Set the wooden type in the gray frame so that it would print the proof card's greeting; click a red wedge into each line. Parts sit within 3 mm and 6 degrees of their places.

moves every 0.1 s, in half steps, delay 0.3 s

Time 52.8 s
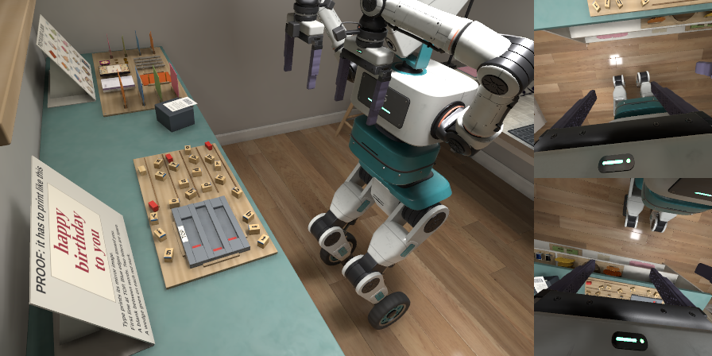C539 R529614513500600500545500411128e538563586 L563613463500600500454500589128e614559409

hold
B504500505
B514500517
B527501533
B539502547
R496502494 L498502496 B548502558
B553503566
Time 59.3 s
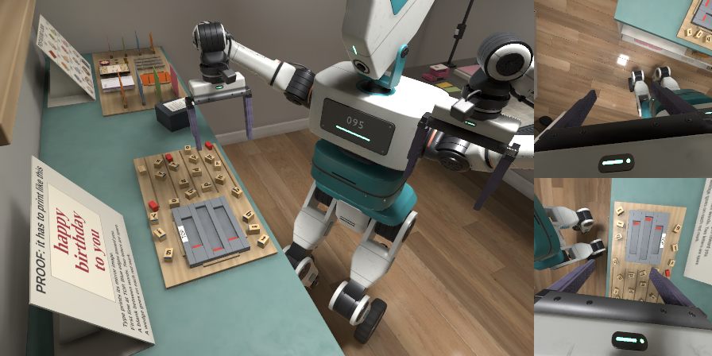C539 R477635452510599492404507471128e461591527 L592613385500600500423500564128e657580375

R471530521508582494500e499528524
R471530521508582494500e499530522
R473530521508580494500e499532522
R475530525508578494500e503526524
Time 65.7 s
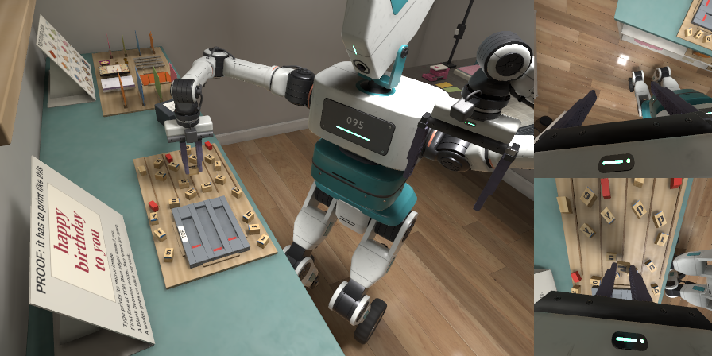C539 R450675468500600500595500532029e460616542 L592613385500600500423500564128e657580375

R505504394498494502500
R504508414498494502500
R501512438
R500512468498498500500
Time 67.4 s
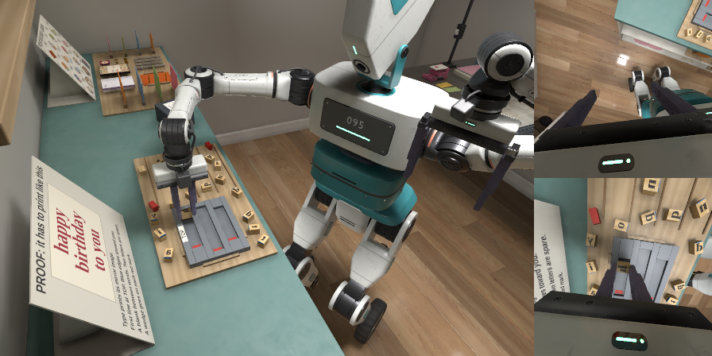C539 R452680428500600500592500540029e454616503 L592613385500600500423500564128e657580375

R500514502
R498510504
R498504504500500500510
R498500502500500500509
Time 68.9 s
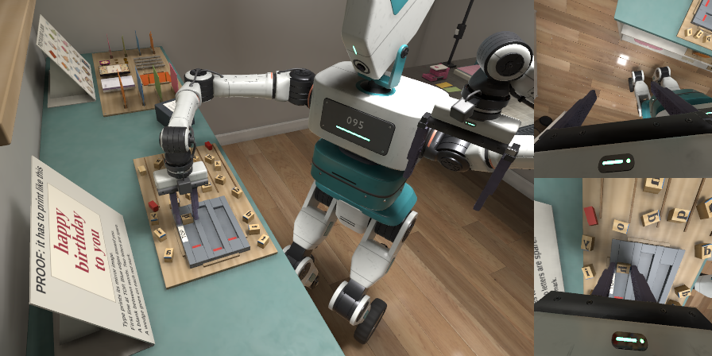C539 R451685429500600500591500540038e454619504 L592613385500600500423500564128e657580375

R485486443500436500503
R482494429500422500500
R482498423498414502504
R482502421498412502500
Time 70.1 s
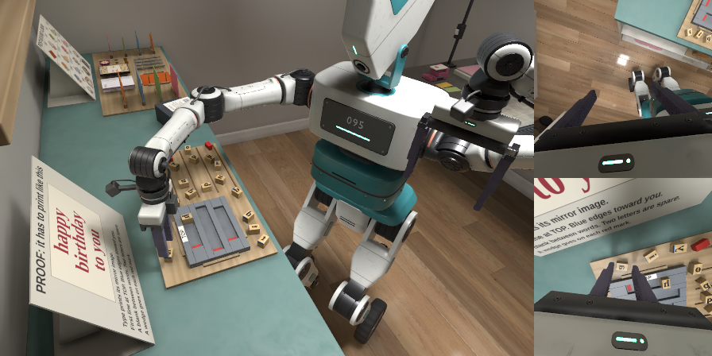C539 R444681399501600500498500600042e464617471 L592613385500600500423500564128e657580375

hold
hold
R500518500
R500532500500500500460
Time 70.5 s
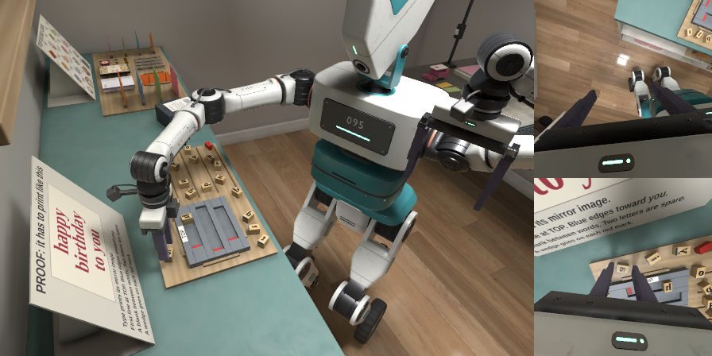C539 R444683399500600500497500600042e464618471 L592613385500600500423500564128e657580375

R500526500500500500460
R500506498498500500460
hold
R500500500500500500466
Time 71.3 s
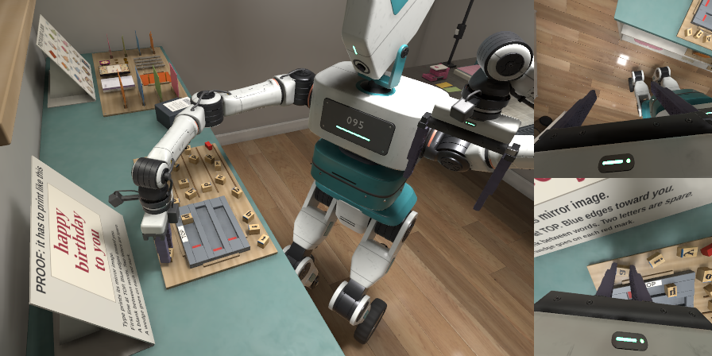C539 R444688399500600500497500600029e464620472 L592613385500600500423500564128e657580375

R502456504500492500500
R504450508500480500500
R509460518500456500500
R512474531502432498500
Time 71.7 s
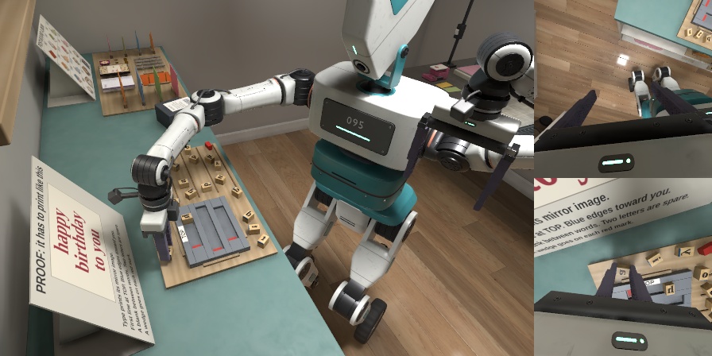C539 R444685399500600500497500600029e464619472 L592613385500600500423500564128e657580375

R514488537502418498500
R516496541500410498500
R518500543500408500500
R518500541500408500500
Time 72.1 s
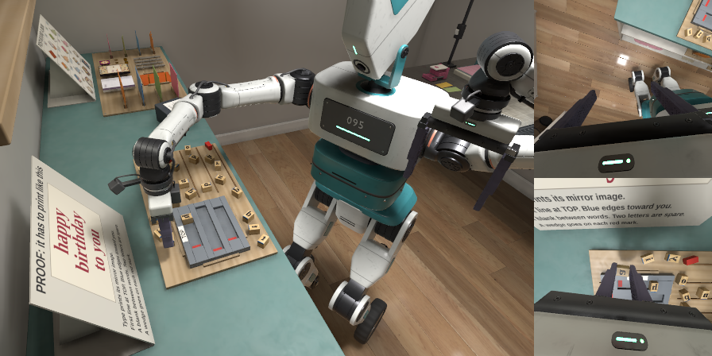C539 R445676403500600500465500594029e462615476 L592613385500600500423500564128e657580375

R516500541502406498500
R516500541502406498500
R516502541500408498500
R516502539500414500500e490498540
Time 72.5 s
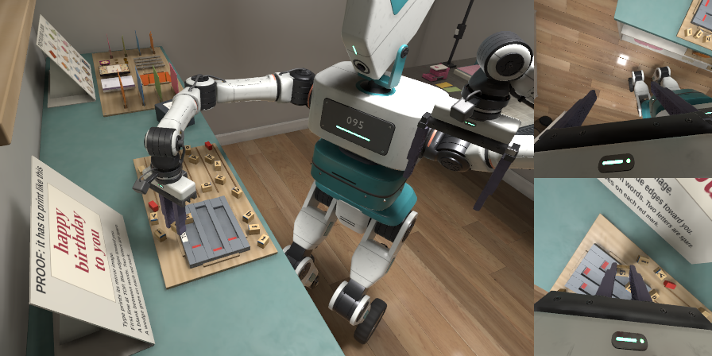C539 R449676412499600500413499550029e458616487 L592613385500600500423500564128e657580375

R512504531500430500500e494496530 Le500498502
R509508520502450498500
R505508512502474498500
R502502504500490500500
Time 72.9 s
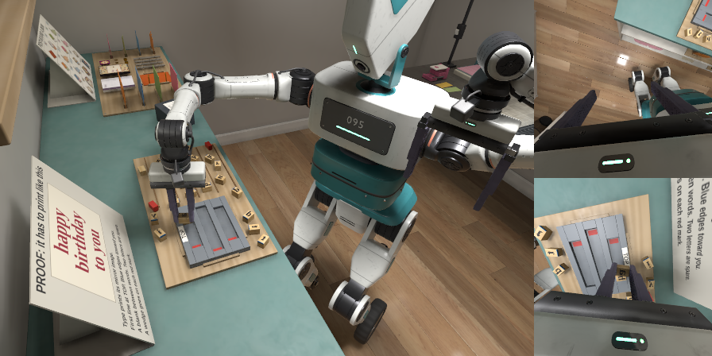C539 R453676421500600500401500483029e455616496 L592613385500600500423500564128e658580374

R500508502
R500512500
R500510500
hold
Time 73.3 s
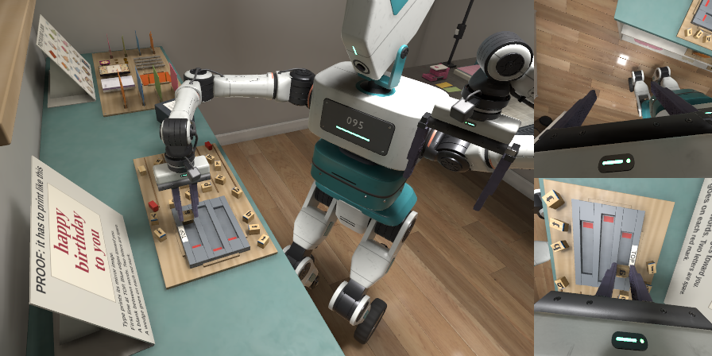C539 R454677424500600500409500459029e455616499 L592613385500600500423500564128e658580375

hold
hold
R500512498
R502522498
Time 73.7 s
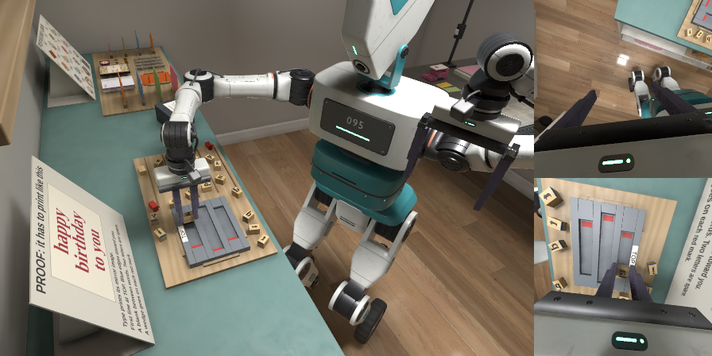C539 R454679424500600500409500459029e455617499 L592613385500600500423500564128e658580375

R502526498
R500522500
R500518500
R500514500
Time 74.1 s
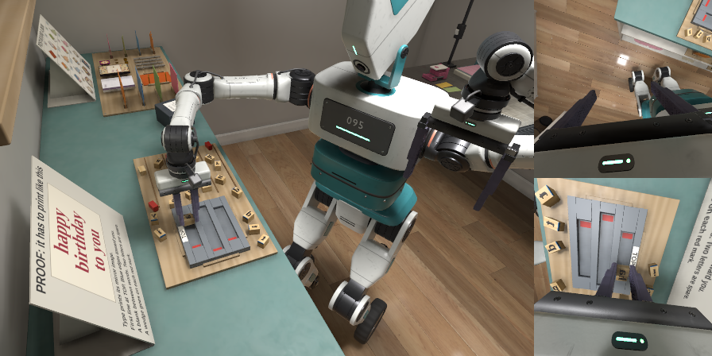C539 R454682424500600500409500459029e455618499 L592613385500600500423500564128e658580375

R498508502
R498502506500502500510
R498500504500502500509
R500500502500500500500
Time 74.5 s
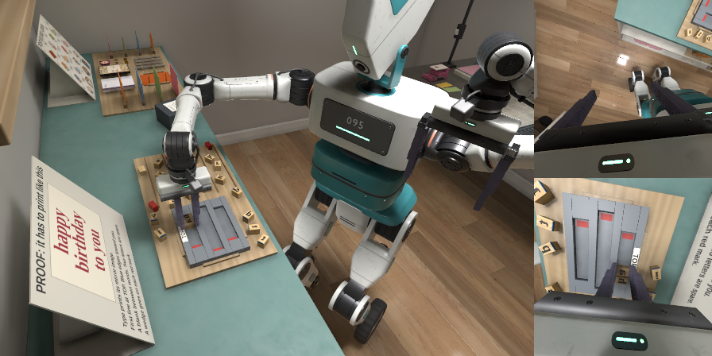C539 R454686424500600500409500459029e455620499 L592613385500600500423500564128e658580375

hold
R500500500
hold
hold
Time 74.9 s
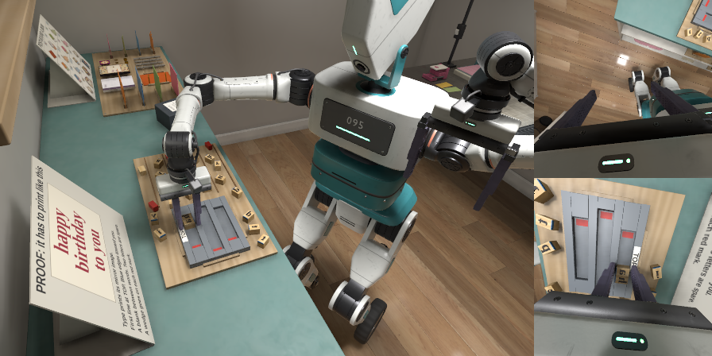C539 R454686424500600500408500460038e455620499 L592613385500600500423500564128e658580375

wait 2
R500492500
R500482502
R497472512500496500500
R497468526500488500500
R493474558500476500500
R487484589500466500503
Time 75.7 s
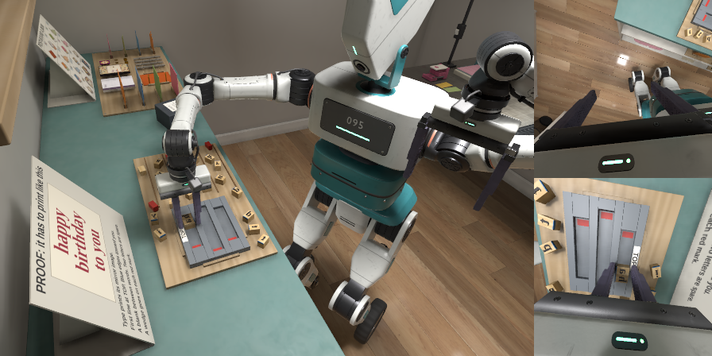C539 R454684425500600500408500460038e455619500 L592613385500600500423500564128e658580375

R484494607500458500500
R486502609500456498500
R489510592502462498500
R491516566502474500500
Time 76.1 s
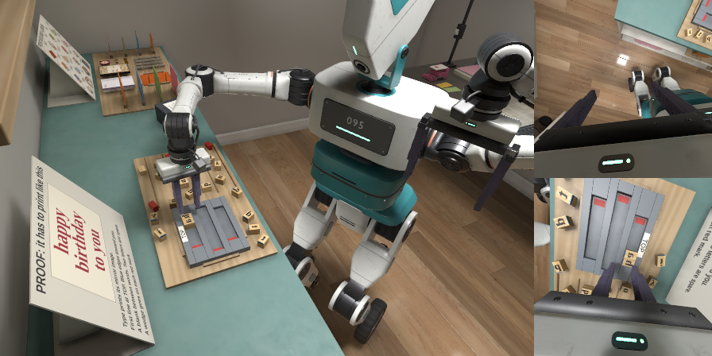C539 R452679437499600500416499445038e454618512 L592613385500600500423500564128e658580375

R496516534502486500500
R499514512
R500512502
R498512500
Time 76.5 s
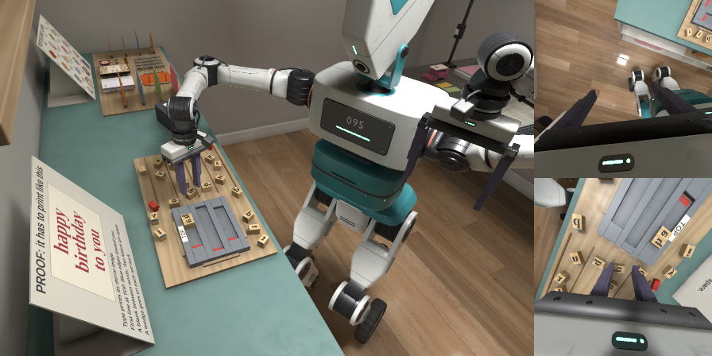C539 R450680456499600499435499424041e457619531 L592613385500600500423500564128e658580375

R498508500
hold
hold
R502516500
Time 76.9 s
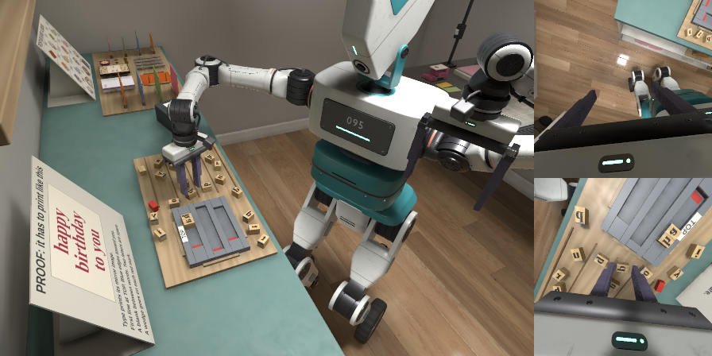C539 R450683458500600500436500423041e457619533 L592613385500600500423500564128e658580375

R502532500500498500460
R500524500
hold
R500500500
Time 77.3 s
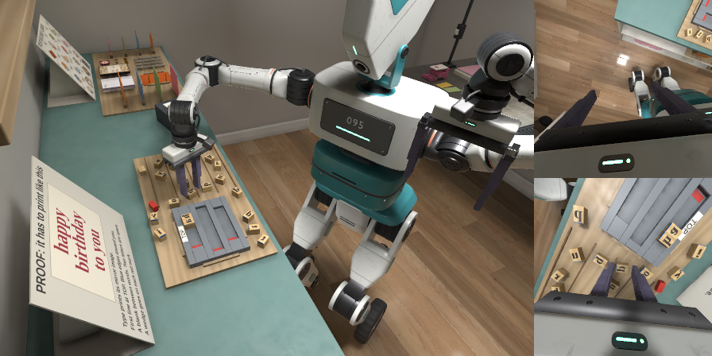C539 R450684458500600500436500423041e457620533 L592613385500600500423500564128e658580375

hold
hold
R500498500
R500486500
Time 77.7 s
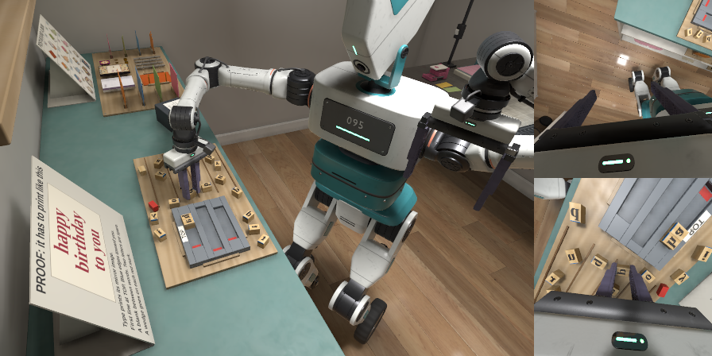C539 R450688458500600500437500422029e457621533 L592613385500600500423500564128e658580375

R500470498
R500454492500504500500
R503448478500508500500e495480474
R508458452502516498500
R514474427500526500500
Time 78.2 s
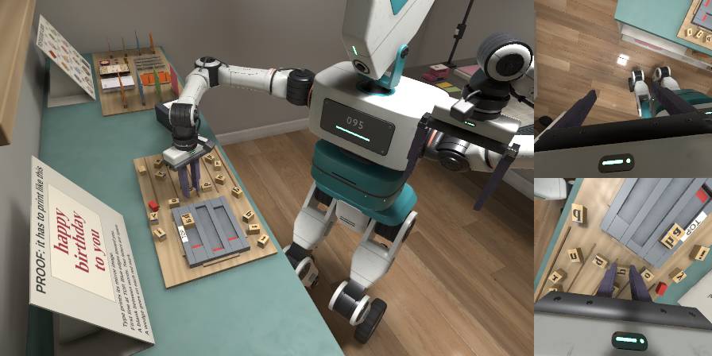C539 R450685458500600500437500423029e457620533 L592613385500600500423500564128e658580375

R517488409500532500500
R517496403500534500500
R517500401498534502500
R517504407498532502500
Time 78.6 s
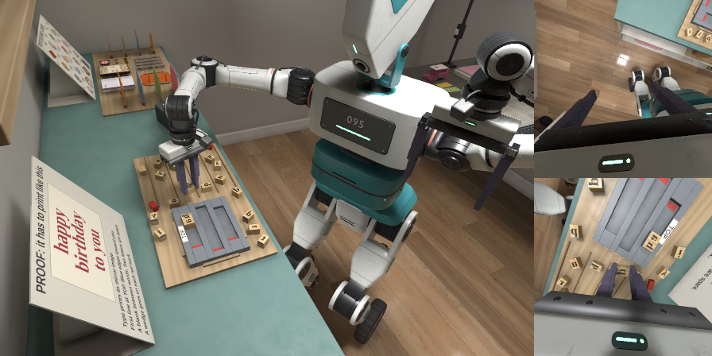C539 R451676448500600500428500431029e455617522 L592613385500600500423500564128e658580375

R514506425498526500500
R509510446498518500500
R503510472498510502500
R503508490
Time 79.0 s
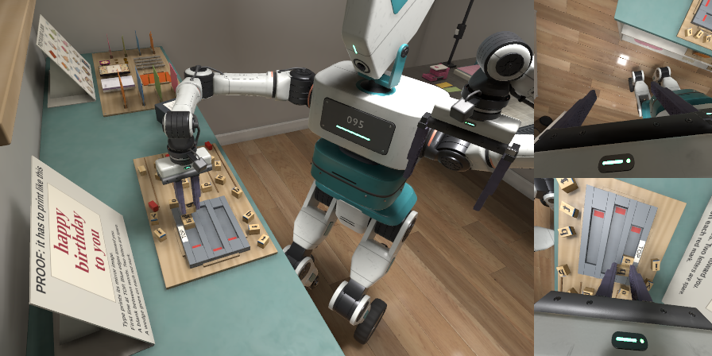C539 R455675429500600501414500449029e454616501 L592613385500600500423500564128e658580375

R500508498
R500510500
R500508500
hold
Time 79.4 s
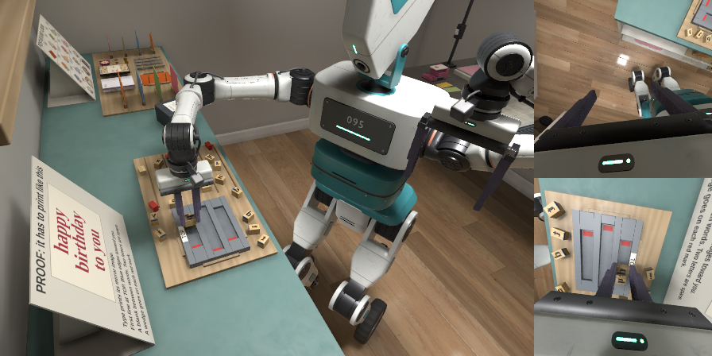C539 R456677419500600500408500460029e456617494 L592613385500600500423500564128e658580375

hold
hold
R500512502e500498502
R500524502
R500524500
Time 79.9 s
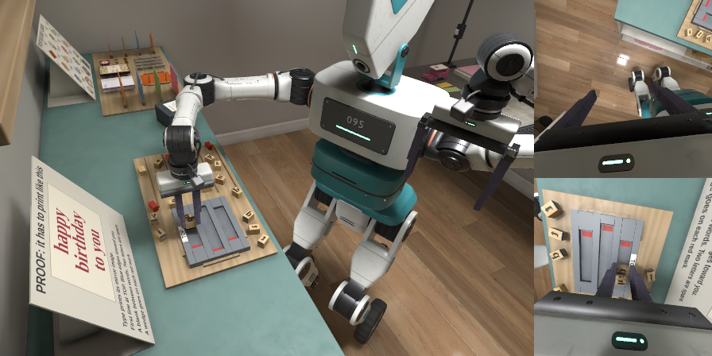C539 R456679419500600500408500460029e456618494 L592613385500600500423500564128e658580375

R500520500
R500518500
R498516502
R498510504
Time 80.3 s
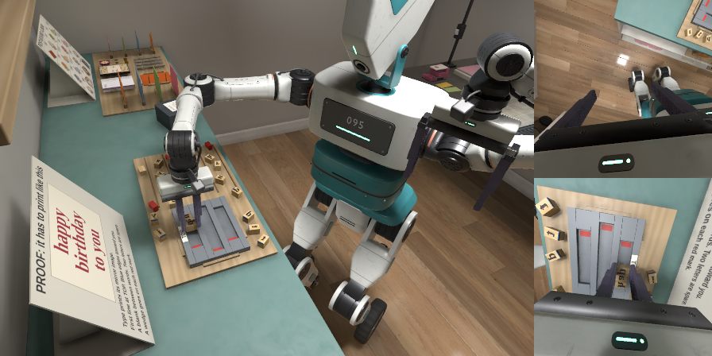C539 R456683419500600500409500460029e455618495 L592613385500600500423500564128e658580375

R498504504500500500510
R498500502500500500509
hold
R500500500
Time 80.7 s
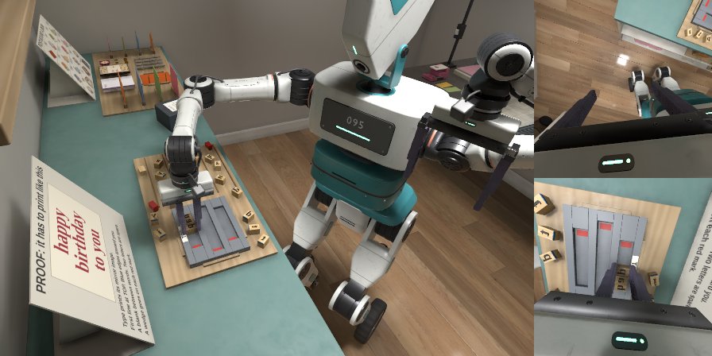C539 R456686420500600500409500460029e455620495 L592613385500600500423500564128e658580375

hold
hold
hold
hold
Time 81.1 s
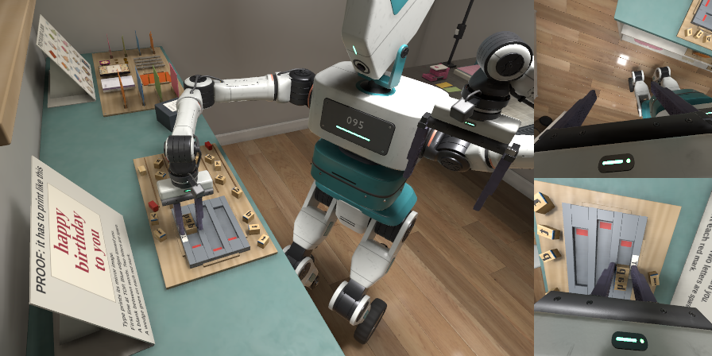C539 R456686420500600500409500460039e455620495 L592613385500600500423500564128e658580375

hold
R500490500
R502480502
R507470510500508500500
R517466525500518500500
R535472554500540500500
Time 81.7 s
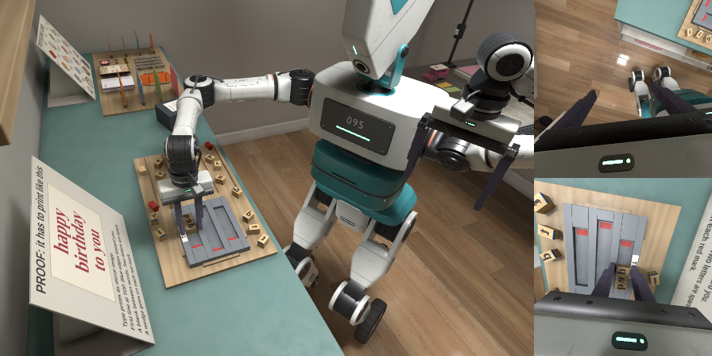C539 R456685420500600500409500460038e455620495 L592613385500600500423500564128e658580375

R554482583502562500503
R567492602500576498500
R572498610500582498504
R574502612502584498500e505498590
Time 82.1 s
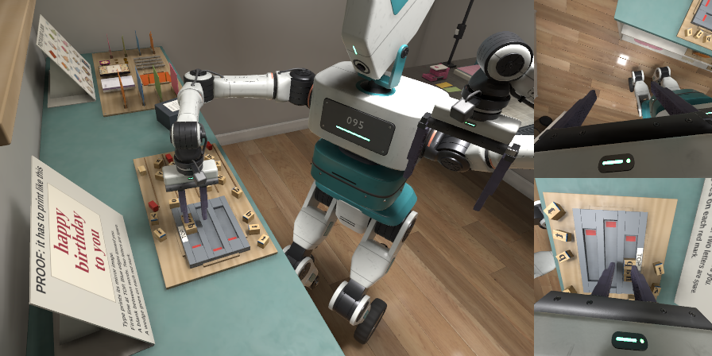C539 R460679426499600500403499475038e454617501 L592613385500600500423500564128e658580375

R573506606502580498500e512496583
R560514585502564498500e513498565
R543520562502546496500
R522518533502526496500
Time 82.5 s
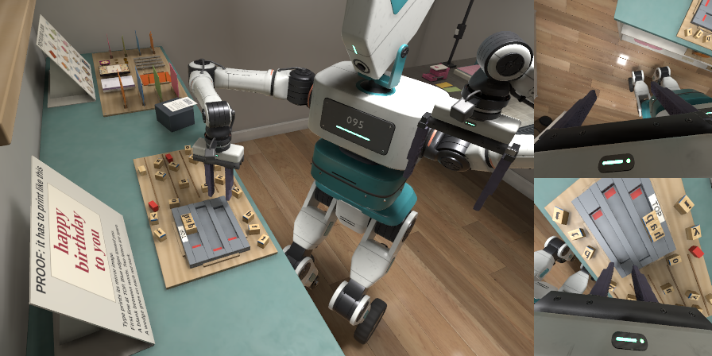C539 R475677449499600499406499534042e455617521 L592613385500600500423500564128e658580375

R507516512
R502514502
R500514500
R500508500500500500500
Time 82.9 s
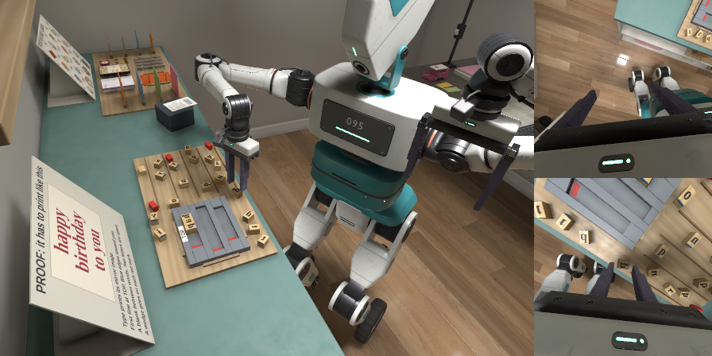C539 R485681463500600499424500565042e457618533 L592613385500600500423500564128e657581375

hold
hold
R500518498
R500532498500500500460
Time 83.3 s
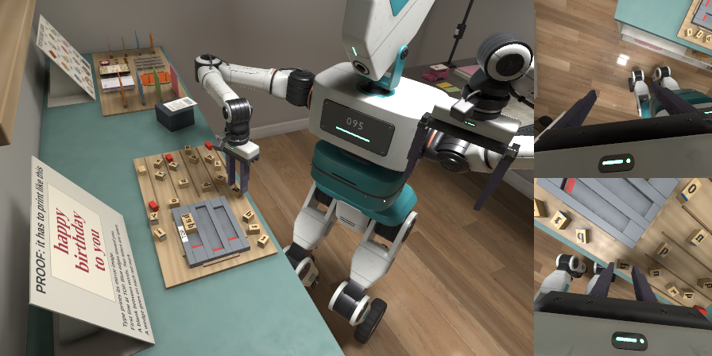C539 R485683463500600500424500565042e457618533 L592613385500600500423500564128e657581375

R500524500500500500460
R500506500500500500460
hold
R500500500500500500471
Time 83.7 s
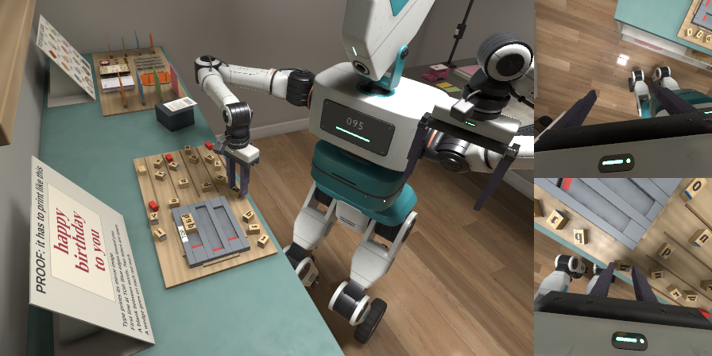C539 R485687463500600500424500565042e457620532 L592613385500600500423500564128e657581375

hold
R500498500
R500484500
R500468498
R496454492500508500500
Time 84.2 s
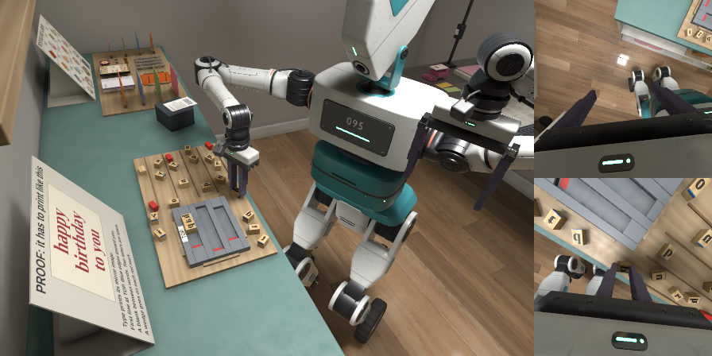C539 R485688463500600500424500565029e457620532 L592613385500600500423500564128e657581375

R491446484500520500500
R480456463500546500500
R467472442500570500500
R460486428500584500500
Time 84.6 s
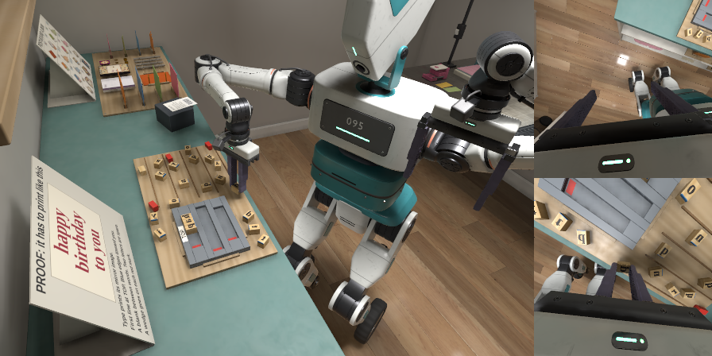C539 R485682462500600500426500567029e457618532 L592613385500600500423500564128e657581375

R456496422500592500500e491488435
R456502420500596502500e496486432
R456502420500596502500
R454500420498596502500
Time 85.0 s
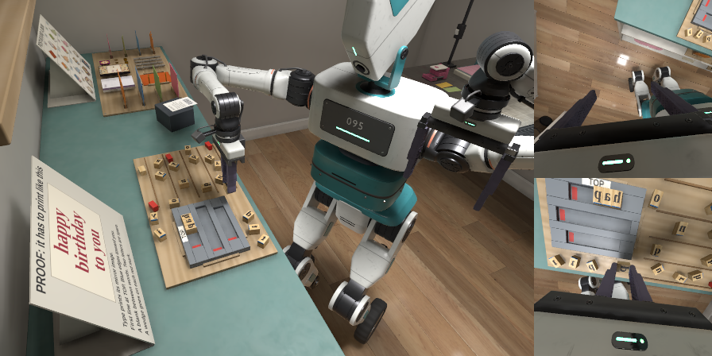C539 R479674451500600500465500594029e455616521 L592613385500600500423500564128e657581375

R454500420498596502500
R456504422500596502500
R458504426500590502500
R467508440498572502500
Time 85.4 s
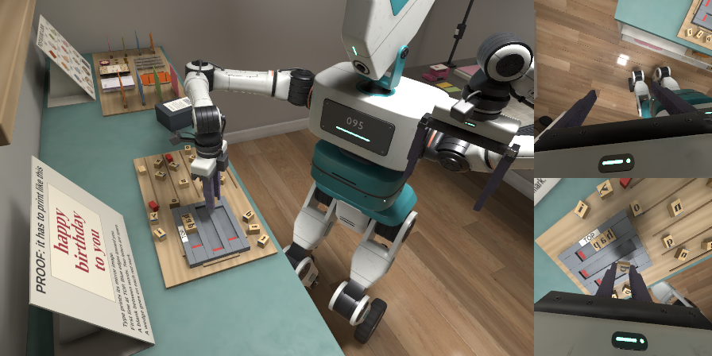C539 R469674433501600501536499593029e454614506 L592613385500600500423500564128e657580375

R476512459498552502500
R485512477498528502500
R494510492
R500512498
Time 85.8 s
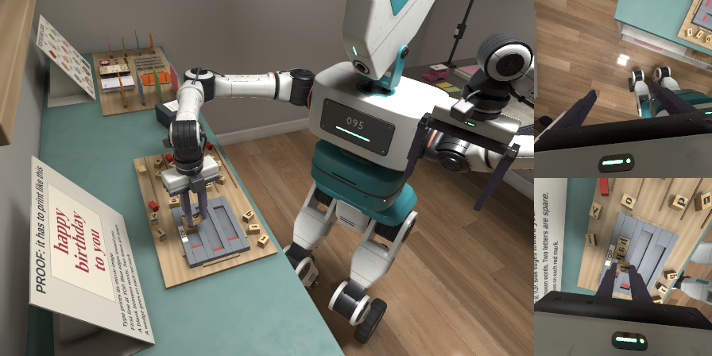C539 R460675418501600501586499552029e456614492 L592613385500600500423500564128e657580375

R500512500500500500500
R500508500
hold
hold
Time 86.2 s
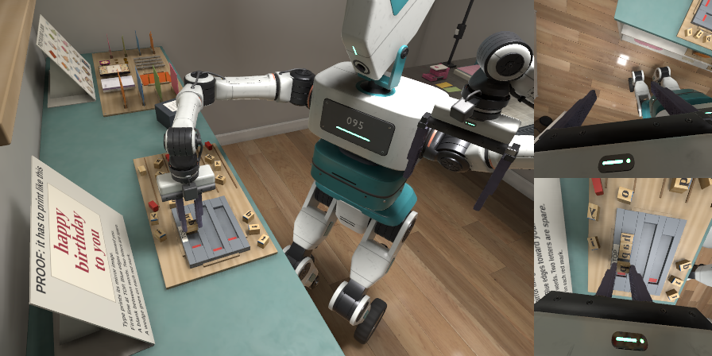C539 R458678415500600500591500541029e457615490 L592613385500600500423500564128e657580375

hold
R500512502
R500524502
R500526502500502500500
R500522500
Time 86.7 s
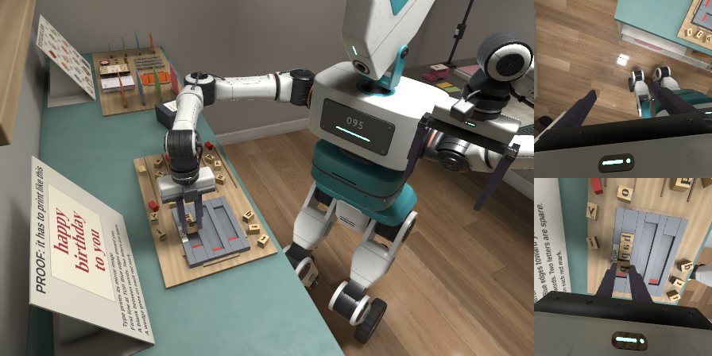C539 R458679415500600500591500541029e457615490 L592613385500600500423500564128e657580375

R500518500
R498514502
R498508504
R498504504500500500510
